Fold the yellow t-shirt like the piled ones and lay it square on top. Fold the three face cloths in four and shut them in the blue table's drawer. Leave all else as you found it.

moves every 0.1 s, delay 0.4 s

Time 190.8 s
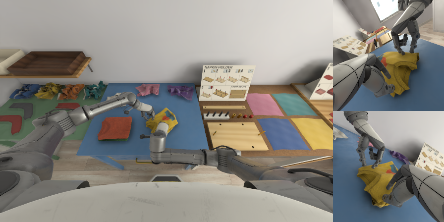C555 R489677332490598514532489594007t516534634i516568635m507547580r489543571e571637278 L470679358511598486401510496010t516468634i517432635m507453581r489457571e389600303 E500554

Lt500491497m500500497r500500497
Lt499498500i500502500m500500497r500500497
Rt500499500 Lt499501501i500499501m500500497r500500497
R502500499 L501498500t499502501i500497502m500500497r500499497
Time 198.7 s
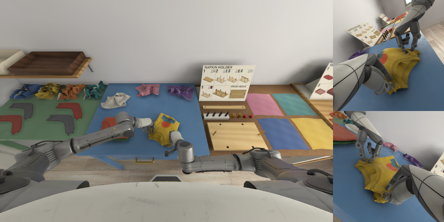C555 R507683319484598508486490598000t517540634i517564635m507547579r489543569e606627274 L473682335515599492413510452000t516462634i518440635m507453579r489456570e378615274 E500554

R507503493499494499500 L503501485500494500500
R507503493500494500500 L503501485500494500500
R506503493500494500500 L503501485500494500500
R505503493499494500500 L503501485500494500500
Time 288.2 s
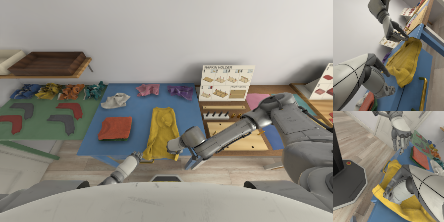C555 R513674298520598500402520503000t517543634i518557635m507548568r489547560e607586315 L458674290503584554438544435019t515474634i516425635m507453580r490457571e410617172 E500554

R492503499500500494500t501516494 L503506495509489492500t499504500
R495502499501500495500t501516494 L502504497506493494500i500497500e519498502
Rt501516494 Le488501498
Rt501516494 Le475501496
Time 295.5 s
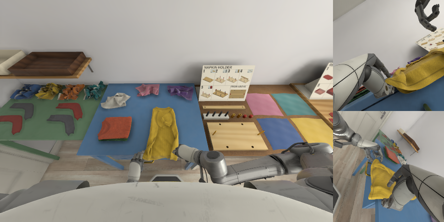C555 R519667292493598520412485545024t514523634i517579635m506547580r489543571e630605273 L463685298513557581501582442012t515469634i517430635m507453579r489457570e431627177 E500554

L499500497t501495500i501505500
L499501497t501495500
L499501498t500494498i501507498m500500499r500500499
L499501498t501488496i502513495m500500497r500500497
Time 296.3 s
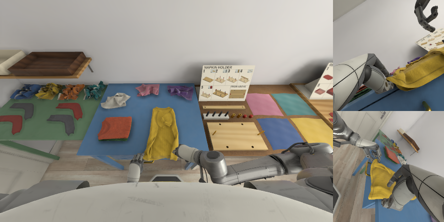C555 R519667292493598520412485545024t514523634i517579635m506547580r489543571e630605273 L463686296513557581501582442000t517460634i518439635m507453580r489457571e430626176 E500554

Lt501486495m500500497r500500497
Lt501486495m500500497r500499497
Lt501486495m500500497r500499497
Lt501486495m500500497r500499497
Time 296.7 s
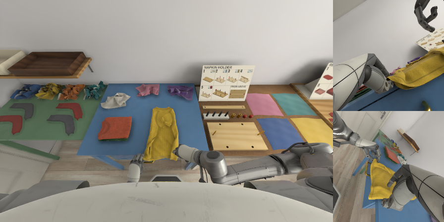C555 R519667292493598520412485545024t514523634i517579635m506547580r489543571e630605273 L462686296513557581501582442000t517458633i518443634m507453576r489457567e430626176 E500554

Lt501486495m500500497
Lt501486495m500500497r500499498
Lt501486495m500499498
L500500499500501501500t501486495m500499498r500498499
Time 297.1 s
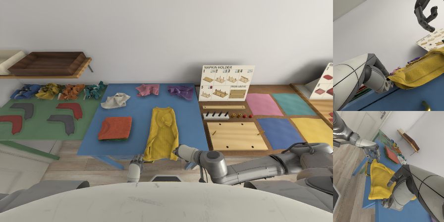C555 R519667292493598520412485545024t514523634i517579635m506547580r489543571e630605273 L462686296513557581501582442000t517458633i518443634m507453572r489456563e430626176 E500554

L500498499501503507500t501486495
L500495499501505512500t501486495
L501494499501506515500t501486495
L502494499502506516500t501486495
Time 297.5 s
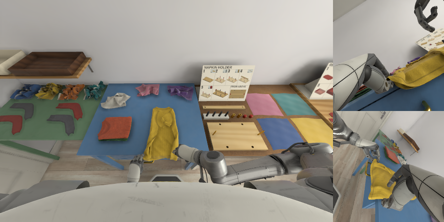C555 R519667292493598520412485545024t514523634i517579635m506547580r489543571e630605273 L462686296513557581501582442000t517458633i518443634m507452569r489455561e430626176 E500554

L502495498502506516500t501486495
L502495498501506515500t501486495
L502494499501506515500t501486495
L503495498501507515500t501486495
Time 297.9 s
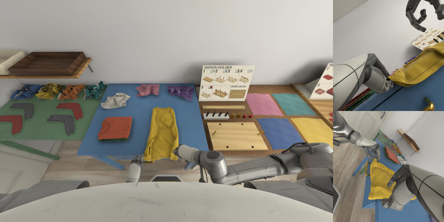C555 R519667292493598520412485545024t514523634i517579635m506547580r489543571e630605273 L463684295510558581485581444000t517458633i518443634m507452568r489453560e428625175 E500554

L503495498501507515500t501486495
L503495498501508515500t501486495
L503495498501509514500t501486495
L504495498500509513500t501486495
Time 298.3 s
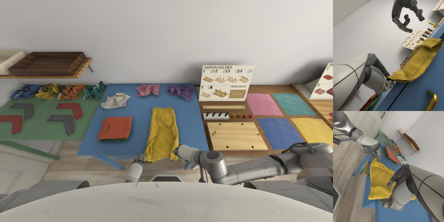C555 R519667292493598520412485545024t514523634i517579635m506547580r489543571e630605273 L464682295503558581462576448000t517458633i518443634m507452568r489453560e427624173 E500554

L504495498500510513500t501486495
L505494497500510514500t501486495
L505495497500510514500t501486495
L506495497500510513500t501486495
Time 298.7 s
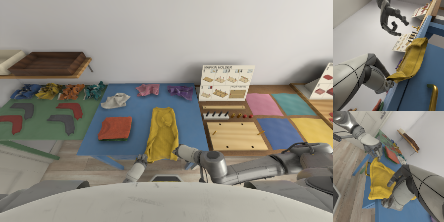C555 R519667292493598520412485545024t514523634i517579635m506547580r489543571e630605273 L465680294500557582440566454000t517458633i518443634m507452568r489453560e424622172 E500554

L506495498500510513500t501486495
L506496498500510513500t501486495
L506497498500510514500t501486495
L506497498500510514500t501486495
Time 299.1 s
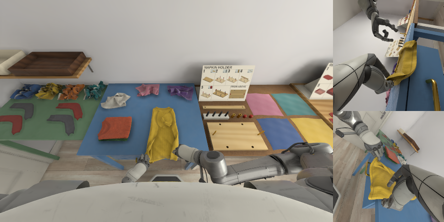C555 R519667292493598520412485545024t514523634i517579635m506547580r489543571e630605273 L467678294500557582422551464000t517458633i518443634m507452568r489453560e419621173 E500554

L506498498500510513500t501486495
L506499498500510513500t501486495
L506500498500510513500t501486495
L507500498500509513500t501486495
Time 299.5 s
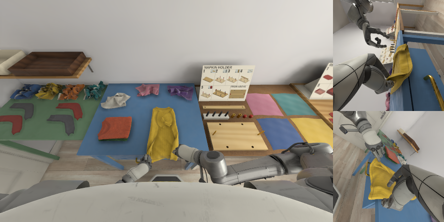C555 R519667292493598520412485545024t514523634i517579635m507547580r489543571e630605273 L470677293500557582409534476000t517458633i518443634m507452568r489453560e413621175 E500554

L507501498500510514500t501486495e491505512
L507500498500510514500t501486495e490506514
L508500498499510513500t501486495
L507501499499509513500t501486495
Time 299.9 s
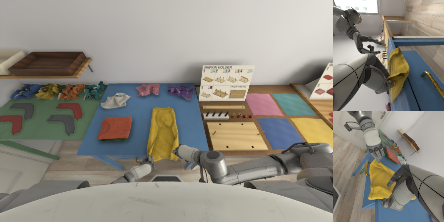C555 R519667292493598520412485545024t514523634i517579635m506547580r489543571e630605273 L473676292500557582402515490000t517458633i518443634m507452568r489453560e407622179 E500554

L507502499500510514500t501486495
L507501499500510514500t501486495
L506501499500510514500t501486495
L506501499499509513500t501486495
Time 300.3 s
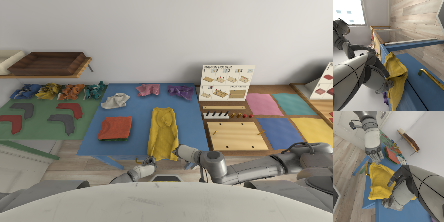C555 R519667292493598520412485545024t514523634i517579635m506547580r489543571e630605273 L476677291500557582400494504000t517458633i518443634m507452568r489453560e402624185 E500554

L506503498499509513500t501486495
L507504498500510514500t501486495
L507504499500510514500t501486495
L506505499499510513500t501486495
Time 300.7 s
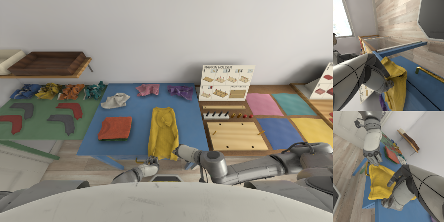C555 R519667292493598520412485545024t514523634i517579635m506547580r489543571e630605273 L479677291500557582405474518000t517458633i518443634m507452568r489453560e399627194 E500554

L506506499499510513500t501486495
L505506499499509514500t501486495e507509520
L505506499500509514500t501486495e510509519
L505506498500509513500t501486495e508508519
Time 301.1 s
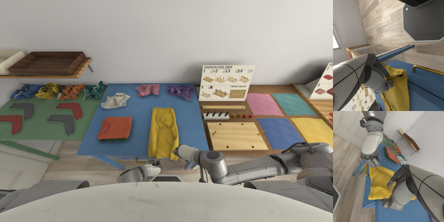C555 R519667292493598520412485545024t514523634i517579635m506547580r489543571e630605273 L482679291500557582416455531000t517458633i518443634m507452568r489453560e398631204 E500554

L503504498499506508500t501486495e505506513
Lt501486495
L499500500500500500500t501486495
Lt501486495
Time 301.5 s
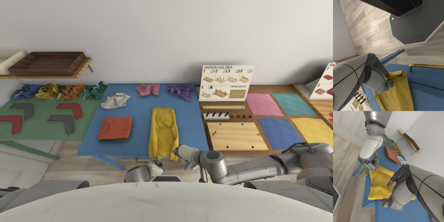C555 R519667292493598520412485545024t514523634i517579635m506547580r489543571e630605273 L484682291500557582432440542000t517458633i518443634m507452568r489453560e400635213 E500554

Lt501486495
Lt501486495
Lt501486495
Rt500501500 Lt501486495
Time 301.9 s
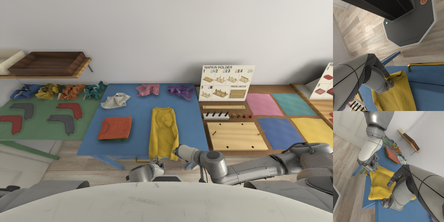C555 R519667292493598520412485545024t514523634i517579635m506547580r489543571e630605273 L485683291500557582439435545000t517458633i518443634m507452568r489453560e401637216 E500554

R498500505498497499500t500502500 L502500499500501501500t501486495
R497500514496493498500t501507499i500495499m500500499r500500499 L506501498500502503500t501486495
R496499520495491497500t500502500i499499500m500500501r500501500 L508502499500503505500t501486495
R496499521494490496500t500501500m500500501r500500501e491473544 L507502499500503505500t501486495
R496499520495491497500t500504499i500497500m500500499r500500499e490473541 L506502498500503504500t501488496i502512495
R496499518496492497500t500501500i500499500m500500501r500499500e490476534 L503502497t501489496
R496500516496493498500i500496500m500500501e490480527 L502502497500501501500t501490497i502510497m500500501r500501501
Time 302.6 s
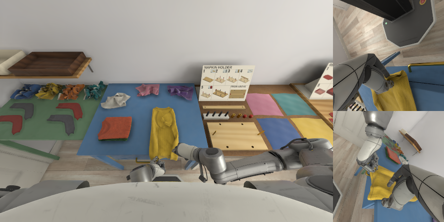C555 R518668295494598517410487541021t514525634i517578635m507547580r489543571e630602278 L486684291500558582441434546000t517458633i518443634m507452568r489453560e402637218 E500554

R496501515496494498500t500503500i500497500m500500501r500501500e490482524 L502502497t500496499i501503499m500500504r500502505
R497503515497495499500t500500501i500499500r500501500e489482523 L502503497t499504501i499494501m500501509r500500507
R497504515497494499500t499500500e488482523 L502503496m500501510r500502509
R498504516497494498500t500504499i500495499m500500499e488482522 L502503495t499506501i498492501r500502507
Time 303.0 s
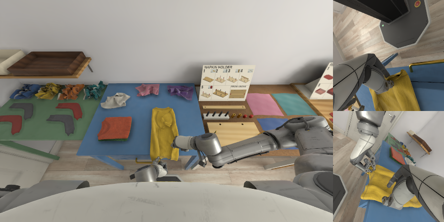C555 R517668303497599510405494530016t515529634i517575635m507547579r489543571e626592294 L489685290500557582446431548000t517458633i518443634m507452568r489453560e405639219 E500554

R497504514497494498500t500501500i499499500m500501500 L501502494m500501504
R496505513497495499500t500501500i499500500m500501500 L499501493500499499500m500500502
R497506514498496499500t500505499i500497499m500500499r500500499 L498499492500498497500t500502500i500498500
R497507515499496499500t500499500i500499500m500499500r500500501 L496496490500497495500t500502500
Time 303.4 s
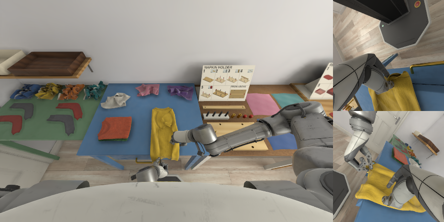C555 R516669310498600504402497521016t515529634i517574635m507547580r489544571e621584303 L490686289500557582447431549000t517461634i517439635m507453576r489455567e406639219 E500554

R497510515500496500500t500502500i501498500 L493492488500495493500t500502500i500498500
R498510512500497500500t500506499i501494499m500500499r500500499 L492492488500493491500t500502500
R499509505500498500500t501514496i502486496m500500496r500500497 L492493490501492489500i500498500
R500508501t499497501i499501501m500500501r500499500 L494495493501491487500t500502500i500498500
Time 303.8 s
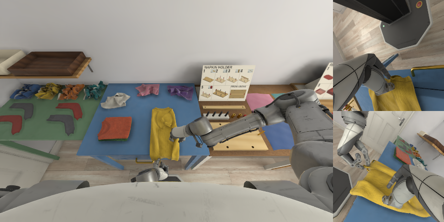C555 R515672316500600500401500514013t515531634i516573635m507548580r489544571e616579311 L490687286500558582445432548005t516465635i517434636m507453580r489457572e406639216 E500554

R500507499m500500502 L495496495501491486500t500502500i500498500
R500506499t498490502r500500502 L495497497501490486500t500502500i500498500
R499506499 L495497497500490486500i500498500
R499506499 L496498496500490485500t500502500i500498500
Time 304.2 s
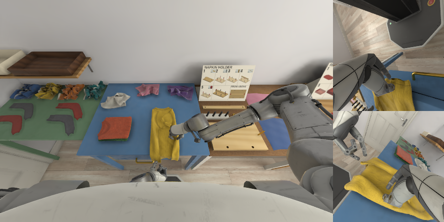C555 R514676321500600499400500509002t517538633i518565634m507547578r489544570e612578315 L487684282499558582432440542009t516467634i517432636m507453580r489457572e402634207 E500554

R500506499 L496498497501490485500
R500506499 L495498497501490486500t499503500i499498500
R500507499 L495497498501490486500t499505500i499495500
R500505499 L496498498501493489500
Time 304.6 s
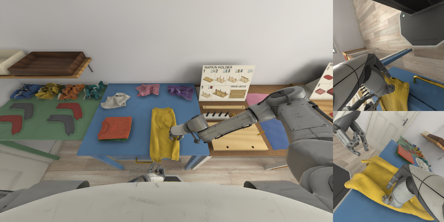C555 R514679321500600500400500509012t515531634i516571636m507547580r489543571e611580314 L485682281499558581416456531012t515469634i517430636m507453580r489457572e399629197 E500554

hold
R500500500
hold
hold
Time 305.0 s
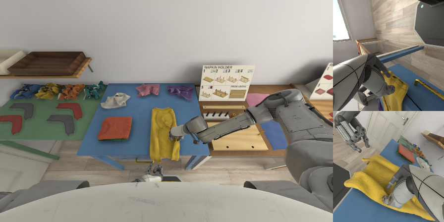C555 R514682321500600500400500509012t515531634i516571636m507547580r489544571e611583314 L483682280500558582405475517016t515472635i516427636m507453580r489457572e402624186 E500554

hold
R499499499t500501501i500498500
Rt500505499i501493498r500500499
R498499499t501512497i502486496m500500497r500500497
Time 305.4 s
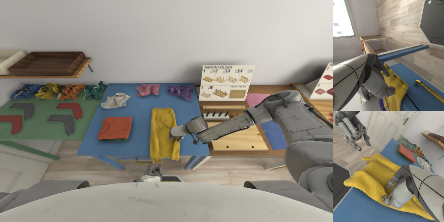C555 R514683321500600500400500509012t515531634i516571636m507547580r489544571e611583314 L483681280500557582403479515021t514475635i516424636m507453580r489457572e402623184 E500554

Rt502517494i503482494
R498499499t501514496i502487496m500500496r500500497
Rt498492502i498509503m500500503r500500502
R498499500t499496501i499505502m500500503
Rt499504499i500498499m500501500r500501500
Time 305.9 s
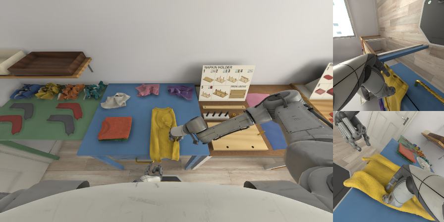C555 R514683321500600500400500509004t516536633i517564634m507547579r489544570e610583314 L483682280500557582403479515021t514475635i516424636m507453580r489457572e402623184 E500554

Rt501513496i502487495m500500496r500500497
R499500499t501513496i502488496r500500497
Rt499493502i499509503m500500503r500499503
Rt499500501i499503501m500500503r500500503
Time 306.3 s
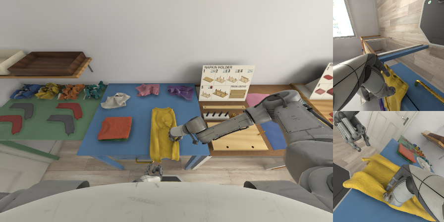C555 R513683321500600500400500509001t517537633i517563634m507547579r489544570e610583314 L483681280500557582403479515021t514475635i516424636m507453580r489457572e402623184 E500554

Rt500507499i501496499m500500499r500500499
Rt501513496i502487496
Rt501512496i502489496
Rt501511496i502489496m500500497r500500497
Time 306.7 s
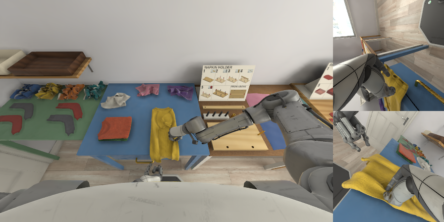C555 R513683321500600500400500509000t517541632i518558633m507547576r489544568e610583314 L483681280500557582403479515021t514475635i516424636m507453580r489457572e402623184 E500554

Rt501512496m500500497r500500497
Rt501512496m500500497
R499497499t500512496m500500497r500501497
R497494499t501512496i501489496m500500497r500501497
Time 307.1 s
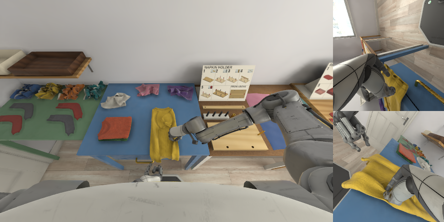C555 R513683321500600500400500509000t517543633i518558633m507547576r489544567e610583314 L483682280500557582403479515021t514475635i516424636m507453580r489457572e402623184 E500554

R495493499500500497500t501512496m500500497
R493494500500500494500t501512496m500501497r500501498
R491495499500499491500t501513495i502488495
R490495499501499490500t501513495m500501498r500501499
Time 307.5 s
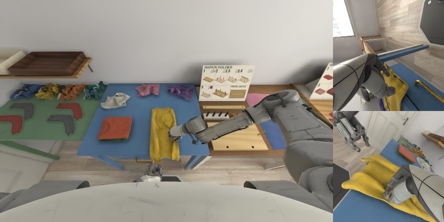C555 R512682321500600500400500509000t517543633i519559634m507547572r489544563e610583314 L483682280500557582403479515021t514475635i516424636m507453580r489457572e402623184 E500554

R490497499501500490500t501513495r500501499
R491499499500500491500t501513495
R492500499500500491500t501513495
R492501499500500490500t501513495
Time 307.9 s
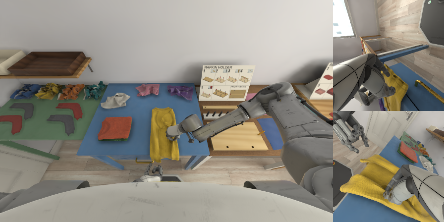C555 R510680321509600500401509508000t517543633i518558634m507548569r489545561e604579320 L483682280500557582403479515021t514475635i516424636m507453580r489457572e402623184 E500554

R492502499500500490500t501513495
R491503499500500490500t501513495
R493502499500500493500t501513495
Rt501513495
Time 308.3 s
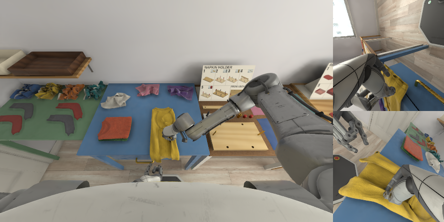C555 R507680321523597500403523509000t517542633i518558634m507548568r489546560e593575327 L483681280500557582403479515021t514475635i516424636m507453580r489457572e402623184 E500554

Rt501514495
Rt501514495
Rt501513495
R499500499t501513495
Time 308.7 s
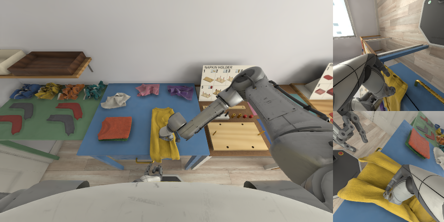C555 R505681321534594500406534508000t517542633i518558634m507548568r489546560e581572331 L483682280500557582403479515021t514475635i516424636m507453580r489457572e403623184 E500554

R498500499501500501500t501514495
R497500499501500502500t501511496i502490496m500500501r500500501
R498500498500500502500t500505498i501497499m500499505r500498505
R498500499500500502500t499495500i499506501m499499510r500498509
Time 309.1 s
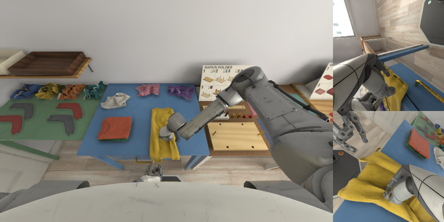C555 R504681321534594500406534508000t517542633i518558634m507548568r489546560e580572332 L483681280500557582403479515021t514475635i516424636m507453580r489457572e402623184 E500554

R497500499t499495501i499506502m499499507r500500507
R497500499500500502500t498491502i498509502r500499506
R497500499t499495501i499505501m500500502
R497500499501500502500t499495500i499504500m500500502
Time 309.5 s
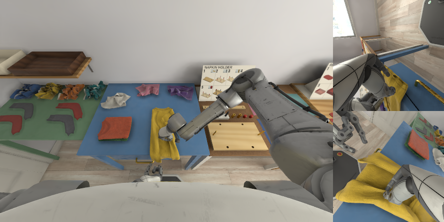C555 R503682321532595500406532509000t517542633i518559634m507548571r489545563e581573331 L483681280500557582403479515021t514475635i516424636m507453580r489457572e403623184 E500554

R497500499501500502500t499495500i499505500m500500502
Rm500500502
R500499499500500501500m500500502
R500499499i500502500
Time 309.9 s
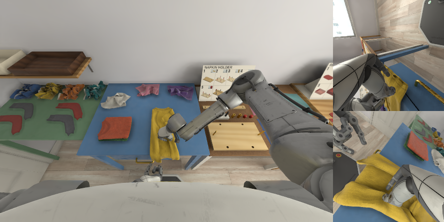C555 R502682321530596500405529508006t516534634i517567636m507547577r489544571e581574330 L483682280500557582403479515021t514475635i516424636m507453580r489457572e403623184 E500554

hold
hold
hold
R502489499500501503500t500499500i500501500e508493500 L498500498500496494500i500499500
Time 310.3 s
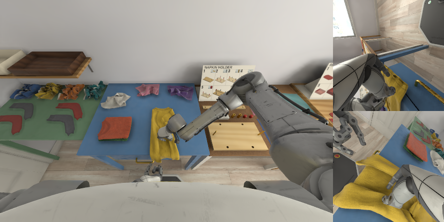C555 R501682320528596501404527509013t515530635i516571636m507547580r489543571e582576330 L483682280500557582403479515021t514475635i516424636m507453580r489457572e403623184 E500554

R503478499501503506500 L496500497500492489500i500500499
R505475498501504507500t500498500i500502500 L496500496500490486500t500502500i500498500
R507478497500504507500t500499500i500501500 L497500497501490486500t500500499i500499500
R508482497501505507500t500497500i500503500 L497500498501490486500t500502499i500498500
R508487496503507507500t500499500i500501500 L498500499500490487500t500501500
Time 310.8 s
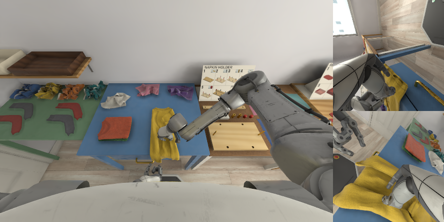C555 R501679320525597501404525510014t515530635i517571636m507547580r489543571e584575329 L482682279500558582402485511021t514475634i516424636m507453580r489457572e404623182 E500554

R508491492505509507500t500497500i500503500 L499501499500490487500t500502500i500498500
R509493487507511507500t500500499i499501500 L499501499500490487500t500502500i500498500
R510495481509513507500t500498500i500503500 L499501498501490487500
R511495478509513508500t500499500i500501500 L500500498501490487500
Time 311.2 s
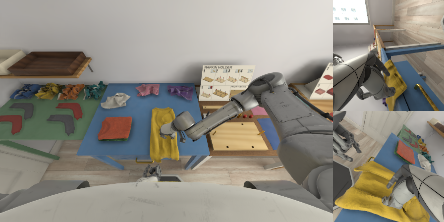C555 R503670320515599501403515517017t515527635i517573636m507547580r489543571e595574326 L481682279500557582400505497023t514476634i516422635m507453580r489457572e411619173 E500554

R511496475509513508500t500497500i500503500 L499501499500490487500t500501500i500499500
R511497474509513508500t500499500i500501500e523536454 L499501500500491487500t500501500i500499500
R510499474509513507500t500498500i500502500 L499501500500491487500i500499500
R507499476508512507500 L500501499500491488500
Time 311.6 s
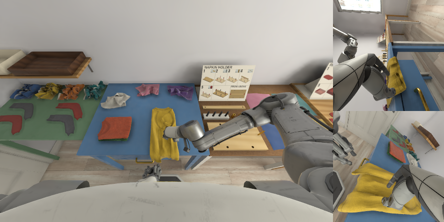C555 R507668315505599509406502534019t515526634i517576636m507547580r489543571e609586314 L480682279500557582405525482026t514478634i516420635m507453580r489457572e420617168 E500554

R504499484506508504500 L500501499500494492500e507500499
Rt500499500i499501500
R499501498501502501500t500499500 L499500500t500501500i500499500e493501502
R500502493503505504500t500498500i500502500 L499501500500497496500e496501502
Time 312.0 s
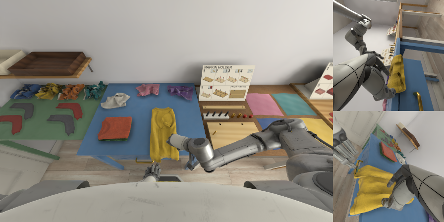C555 R511666305497598521415487550022t514524634i517577636m507547580r489543571e619601295 L480683279500558582415542470027t514479634i516419635m507453580r489457572e427617166 E500554

R503502486506509506500 L499501500500495492500
R503501488505507505500i500501500 L500500498500496494500
R501500494 Le496501501
R499500498501501501500t500499500i500501500 L500500500500499499500t500502500i500499500e491501503
